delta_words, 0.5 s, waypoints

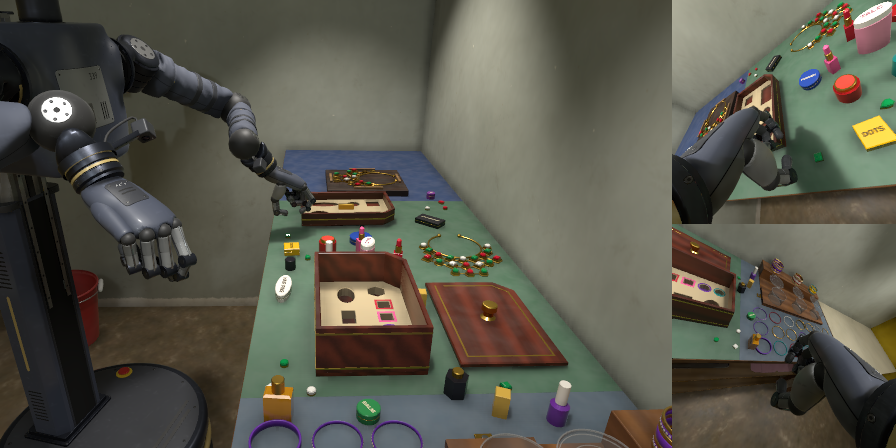R -215 308 529, 4 100 -3, 88 -5 -47, 16, tips 17 25 106, 17 68 108, 6 44 74, -10 40 66, -21 39 60. L -98 465 1142, 5 100 2, -95 5 -30, 16, tips 17 -25 107, 17 -69 108, 6 -44 74, -10 -40 66, -22 -39 60. Base. Camera 1290, 1 39 92, 100 -2 0

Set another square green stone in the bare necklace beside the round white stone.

R right 0 open 1t500500500i500500500m500500500r500500500l500500500 L left 13 down 36 near 36 cw 2 open 1t500500500i500500500m500500499r500500500l500500500 B500500500
